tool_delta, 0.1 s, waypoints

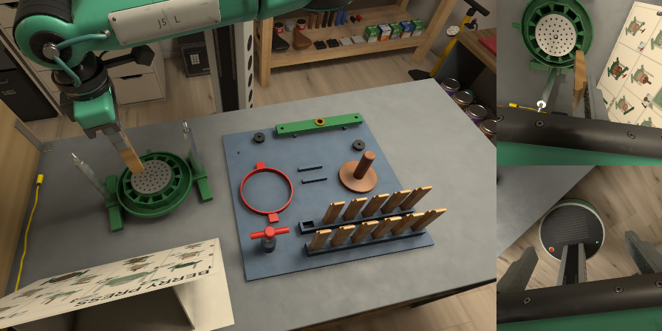R -378 354 667, 0 100 0, -95 0 30, 110. L -237 393 328, 0 100 1, 35 1 -94, 13. Base. Camera 684, -1 83 56, 100 2 0

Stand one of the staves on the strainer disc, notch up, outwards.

R500500500 L500500506500500498494 B500500500
